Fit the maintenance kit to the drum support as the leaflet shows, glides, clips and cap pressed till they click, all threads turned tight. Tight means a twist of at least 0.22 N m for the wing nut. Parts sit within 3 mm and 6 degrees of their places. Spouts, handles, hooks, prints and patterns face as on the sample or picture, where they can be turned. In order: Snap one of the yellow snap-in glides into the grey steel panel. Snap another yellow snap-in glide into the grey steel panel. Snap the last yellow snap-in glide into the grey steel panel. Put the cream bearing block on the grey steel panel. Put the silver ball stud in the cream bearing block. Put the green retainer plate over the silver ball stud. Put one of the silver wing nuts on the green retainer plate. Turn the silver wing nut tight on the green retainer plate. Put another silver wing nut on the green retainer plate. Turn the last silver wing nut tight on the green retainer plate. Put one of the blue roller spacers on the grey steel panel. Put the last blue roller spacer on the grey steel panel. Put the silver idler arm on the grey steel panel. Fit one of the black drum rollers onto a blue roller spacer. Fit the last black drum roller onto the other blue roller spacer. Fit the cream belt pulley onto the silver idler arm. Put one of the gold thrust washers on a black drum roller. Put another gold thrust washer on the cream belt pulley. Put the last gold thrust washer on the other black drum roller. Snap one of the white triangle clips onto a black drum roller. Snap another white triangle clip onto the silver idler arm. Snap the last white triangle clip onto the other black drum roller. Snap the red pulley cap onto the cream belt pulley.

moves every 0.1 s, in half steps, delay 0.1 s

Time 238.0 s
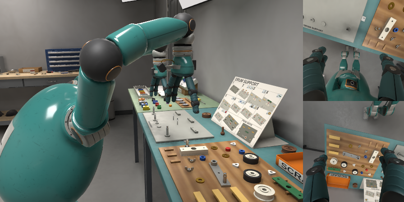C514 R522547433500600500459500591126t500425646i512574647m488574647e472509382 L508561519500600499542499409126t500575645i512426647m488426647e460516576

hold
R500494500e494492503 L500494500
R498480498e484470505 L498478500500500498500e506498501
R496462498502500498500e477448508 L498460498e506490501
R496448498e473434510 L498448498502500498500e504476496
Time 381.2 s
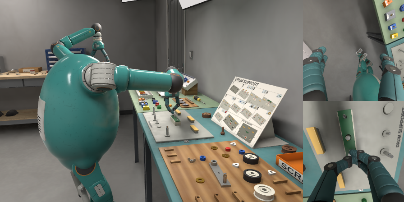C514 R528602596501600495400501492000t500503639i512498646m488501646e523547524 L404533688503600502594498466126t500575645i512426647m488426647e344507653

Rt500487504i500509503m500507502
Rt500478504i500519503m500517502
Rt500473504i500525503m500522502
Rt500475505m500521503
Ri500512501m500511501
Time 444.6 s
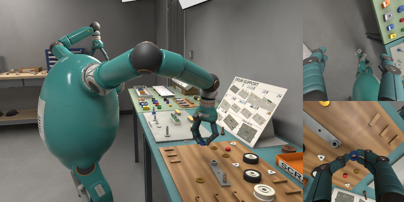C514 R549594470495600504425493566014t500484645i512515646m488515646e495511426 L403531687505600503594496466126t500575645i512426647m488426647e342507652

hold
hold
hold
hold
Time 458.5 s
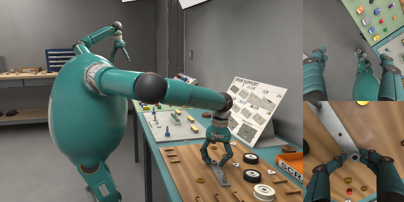C514 R557612456494600503411493545028t500477645i512522646m488522646e498533419 L442531689506600502586496450126t500575645i512426647m488426647e375507666

Rt500501500i500498500m500498500
Rt500502499i500498499m500498499
Rt500519492i500485495m500485495
Rt500533482i500473488m500473488
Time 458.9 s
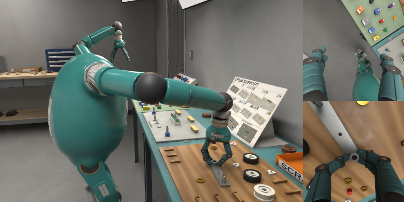C514 R557612456494600503411493545018t500482644i512517646m488516646e498533419 L442531689506600502586496450126t500575645i512426647m488426647e375507666

Rt500536478i500471486m500472486
Rt500536476i500471485m500473485
Rt500537475
hold
Ri500471485m500473486
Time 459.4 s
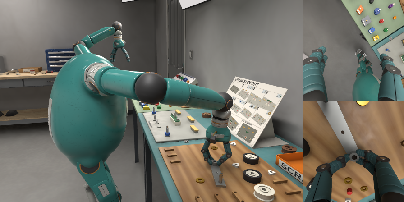C514 R557611456494600503411493545011t500484644i512514645m488512645e498533419 L442531689506600502586496450126t500575645i512426647m488426647e375507666

hold
hold
Ri500472485m500474486
hold
R498500498
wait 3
R500486500
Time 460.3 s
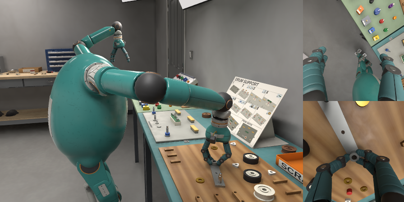C514 R557611456494600503411493545011t500485644i512514645m488512645e498533419 L442531689506600502586496450126t500575645i512426647m488426647e375507666

R500468500t500536476i500473486
R500442500
R497422506
R485416537m500475487
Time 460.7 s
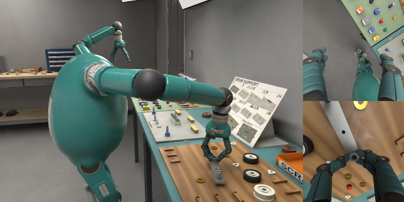C514 R557605456494600503411493545011t500485644i512513645m488512645e497529419 L442531689505600502586496450126t500575645i512426647m488426647e375507666

R470426573500498500500
R459454602500496500500
R452484617498496502500
R452500623
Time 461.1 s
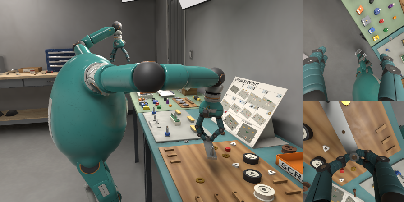C514 R551590470495600503410494544011t500485644i512514645m488512645e498525420 L442531689506600502586496450126t500575645i512426647m488426647e375507666

R451500625500496502500
R450498623
R448498623500498500500
R450500623500498500500
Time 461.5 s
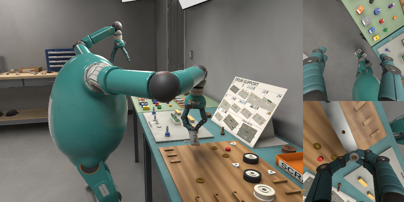C514 R541590496494600502409493542011t500485644i512514645m488512645e510535429 L442531689505600502586497450126t500575645i512426647m488426647e375507666

R451500625500496500500
R451500625500496502500
R450500623e554522612
R450500623500498500500
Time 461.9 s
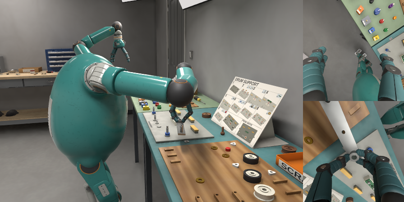C514 R530590523494600502408493540011t500485644i512514645m488512645e524543449 L442531689505600502586497450126t500575645i512426647m488426647e375507666

R450498623500496500500
R450500623
R450500623502496500500e517494629
R448498623e507478628
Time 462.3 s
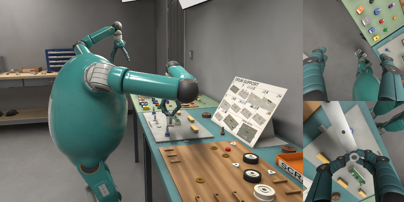C514 R520590550494600502408493538011t500485644i512514645m488512645e532547476 L442531689505600502586497450126t500575645i512426647m488426647e375507666

R450498623500498500500e495480627
R451498625500498500500
R452504619500496500500
R459516604
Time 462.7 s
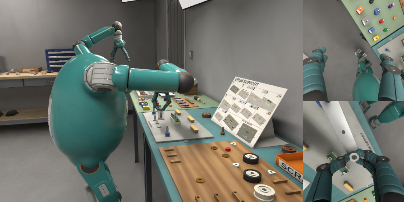C514 R509590577494600501407494536011t500485644i512514645m488512645e531543504 L442531689505600502586497450126t500575645i512426647m488426647e375507666

R467528585502498500500
R482536550
R493534517
R500522500
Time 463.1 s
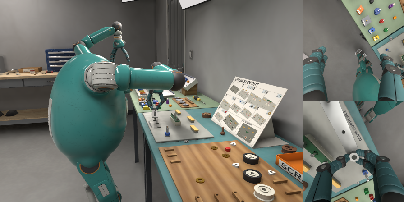C514 R502596595494600501406494534011t500485644i512514645m488512645e525545522 L442531690505600502586496450126t500575645i512426647m488426647e375507666

R502508498
hold
hold
hold
hold
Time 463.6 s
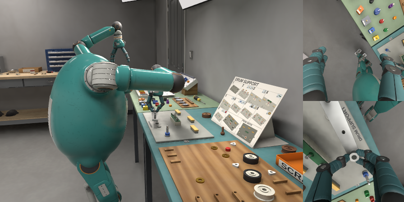C514 R502599595494600502406493534011t500485644i512514645m488512645e525546522 L442531689506600502586496450126t500575645i512426647m488426647e375507666

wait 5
R502498500498500500500i500473487m500476488
hold
hold
hold
R500500502498494498500
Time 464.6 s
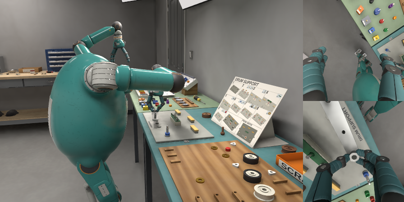C514 R503598595494600502406493534011t500485644i512514645m488512645e525546522 L442531689506600502586496450126t500575645i512426647m488426647e375507666

R501502506496486496500
R499504508494482495500
R499506508493480493500t500533478
R501506506495484492500
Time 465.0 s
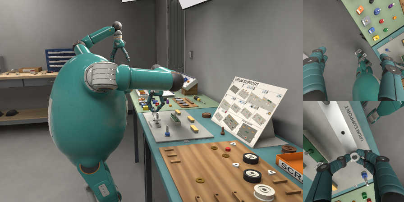C514 R503599596496600499404496527010t500486643i512514646m488513645e524545524 L442531689505600502586496450126t500575645i512426647m488426647e375507666

R502508504498492496500
R500510502
R500510500
R500510500
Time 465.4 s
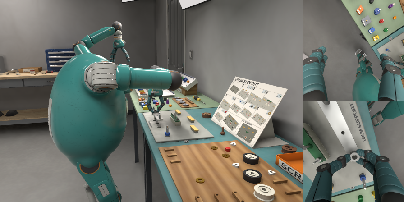C514 R503601597499600496402500519011t500486643i512514646m488513645e522545527 L442531689505600502586496450126t500575645i512426647m488426647e375507666

R500510500
R500510498t500533479
R500510498
R500510500
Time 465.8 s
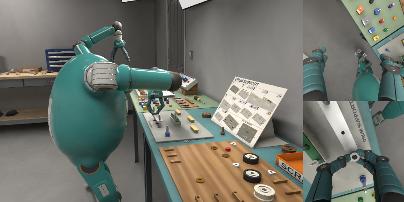C514 R503603597499600496402500519011t500486643i512514646m488513645e522546527 L442531689506600502586496450126t500575645i512426647m488426647e375507666

R500510500
R500510500
R500510500
R500510500
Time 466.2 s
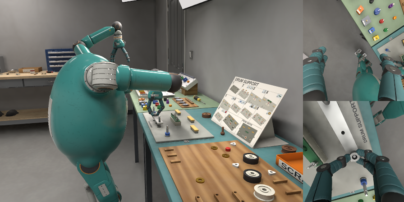C514 R503606597499600496402500519011t500486643i512514646m488513645e522547526 L442531689506600502586496450126t500575645i512426647m488426647e375507666

R500510500
R500512500
R500514498
R500496500t500531480i500473486
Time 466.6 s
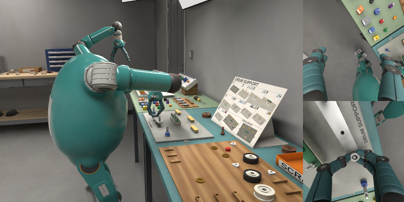C514 R503607597499600496402500519010t500486643i512514646m488513646e522548527 L442531689506600502586496450126t500575645i512426647m488426647e375507666

R500492500
hold
hold
hold
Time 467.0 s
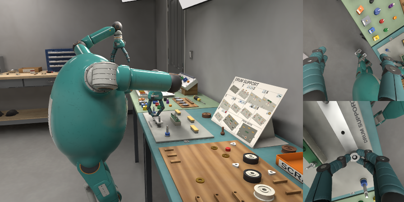C514 R503606597499600496402500519010t500486643i512514646m488513646e522547527 L442531690505600502586497450126t500575645i512426647m488426647e375507666

hold
R502492500
hold
hold
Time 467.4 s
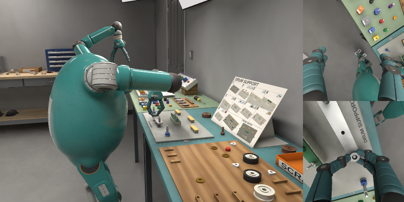C514 R503606597499600496402500519010t500486643i512514646m488513646e522547527 L442531689506600502586496450126t500575645i512426647m488426647e375507666

R500498500
hold
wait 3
R500502500
hold
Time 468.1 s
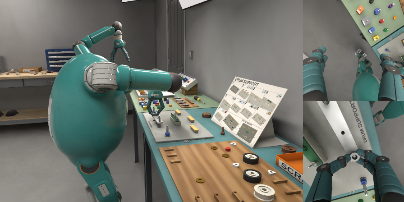C514 R503605597499600496402500519010t500486643i512514646m488513646e522547527 L442531689506600502586496450126t500575645i512426647m488426647e375507666

hold
hold
R500498500500502502500
R502496498501506508500
R504498498501508510500
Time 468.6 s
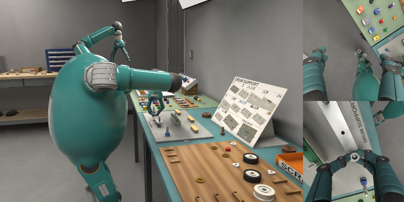C514 R503605597499600497402499520010t500486643i512514646m488513646e522547526 L442531689506600502586496450126t500575645i512426647m488426647e375507666

R502504498
R500510500t500531481i500472485
R500510500
R500510500
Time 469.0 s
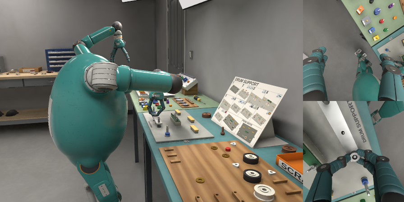C514 R503606597494600497403495523010t500486643i512514646m488513646e523548525 L442531689506600502586496450126t500575645i512426647m488426647e375507666

R500508500
R500510500
R500510500
R500508500
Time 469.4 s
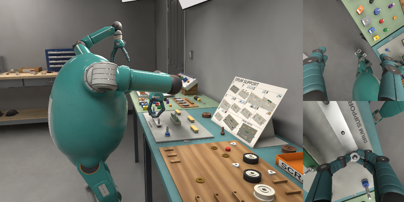C514 R503608597494600497403495523010t500486643i512514646m488513646e522550525 L442531689506600502586496450126t500575645i512426647m488426647e375507666

R500508500
R500510500
R500514500
R500492500
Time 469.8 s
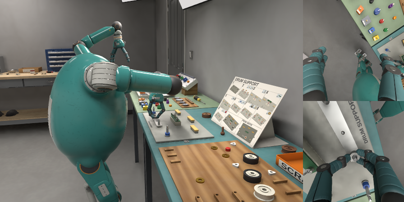C514 R503609597494600498403495523010t500486643i512514646m488513646e522550525 L442531689506600502586496450126t500575645i512426647m488426647e375507666

hold
hold
hold
hold
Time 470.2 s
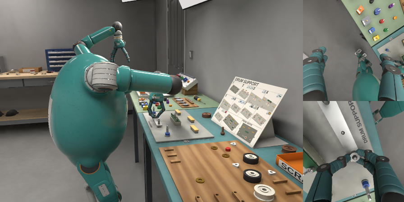C514 R503608597494600497403495523010t500486643i512514646m488513646e522550525 L442531690505600502586496450126t500575645i512426647m488426647e375507666

hold
R500492500
L500500500
hold
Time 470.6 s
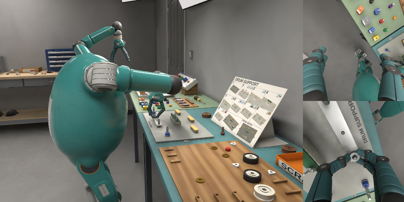C514 R503608597494600497403495523010t500486643i512514646m488513646e522549525 L442531689506600502586496450126t500575645i512426647m488426647e375507666

hold
Rt500524487i500478489m500480490
R500500500t500509496i500492497m500493497
Rt500499500i500501500m500501500
Rt500498500i500502500m500502500
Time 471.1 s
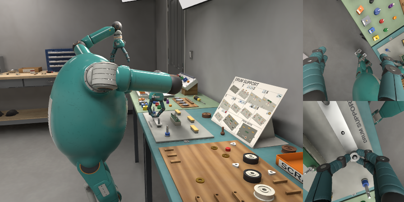C514 R503607597494600497403495523011t500486643i512515646m488513645e522549525 L442531689506600502586496450126t500575645i512426647m488426647e375507666

Rt500497500i500503500m500503501
Rt500497499i500503499m500504500
Rt500493501i500506500m500508501
Ri500506500m500508500
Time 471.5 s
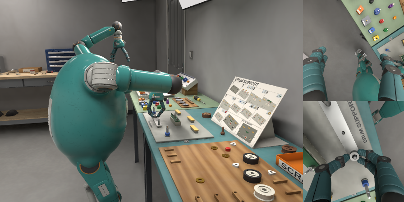C514 R503607597494600497403495523018t500482644i512518646m488517646e522549525 L442531689506600502586496450126t500575645i512426647m488426647e375507666

Ri500504501m500505501
Rt500498501m500502500
Rt500499501
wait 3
R500494500
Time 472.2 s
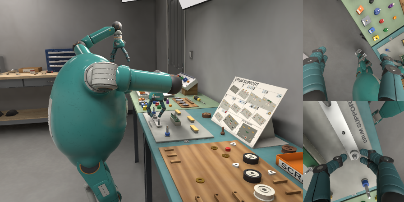C514 R503607597494600497403495523031t500476646i512523647m488523646e522549525 L442531689506600502586496450126t500575645i512426647m488426647e375507666

R500466498
R505436492
R525426464500504500500
R548434432500508500500t500496500i500504500m500504500
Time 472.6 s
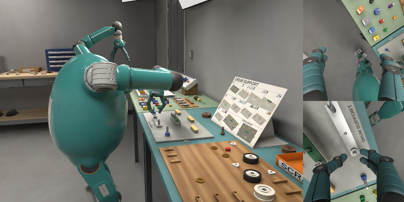C514 R504598595494600497403495523031t500476646i512523647m488523646e523545525 L442531690506600502586496450126t500575645i512426647m488426647e375507666

R566460406500512500500t500487500i500512500m500512500
R575486395500512500500t500483500i500517500m500517500
R577500393500512500500t500486500
R577500393500512498500
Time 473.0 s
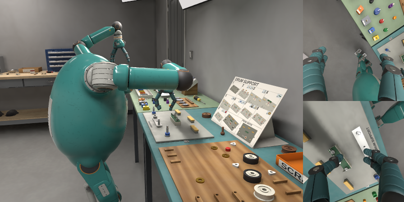C514 R518591575495600499405495531055t500463646i512535647m488535647e531541505 L442531689506600502586496450126t500575645i512426647m488426647e375507666

R577500393500512498500
R575500393500512500500
R575500393498512500500
R579500393498512498500
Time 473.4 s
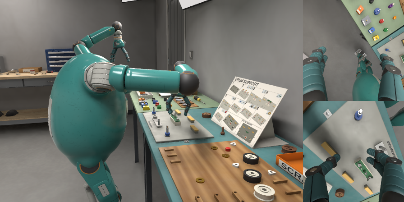C514 R535591551495600500408496540065t500458646i512540647m488540646e533540480 L442531689506600502586496450126t500575645i512426647m488426647e375507666

R577500393500512498500
R577500393500512498500
R577500393500512498500
R577500393500512498500
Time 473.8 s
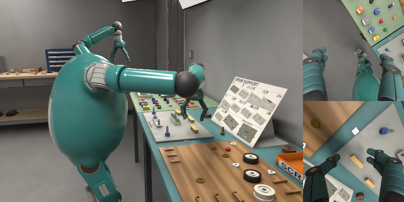C514 R551591528496600500412497548065t500458646i512540647m488540646e529538460 L442531689506600502586496450126t500575645i512426647m488426647e375507666

R579500393500512498500
R579500393500512498500
R577500393500512498500
R579498393500512498500
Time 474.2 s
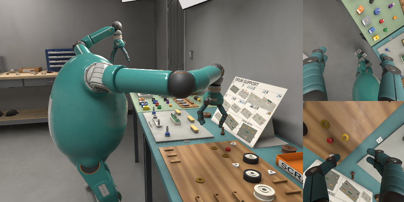C514 R568591505497600501417497555065t500458646i512540647m488540646e523535447 L442531689506600502586496450126t500575645i512426647m488426647e375507666

R579500393500512498500
R577500393500512498500
R577502391500512498500
R573508397500512498500
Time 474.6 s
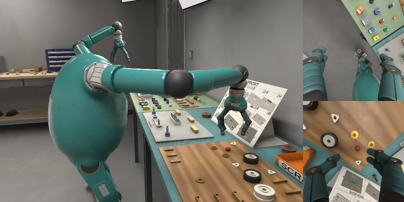C514 R584591481497600502422497563065t500458646i512540647m488540646e521534443 L442531689506600502586496450126t500575645i512426647m488426647e375507666

R559534421500510498500
R540558448500508498500
R520562476
R507544493
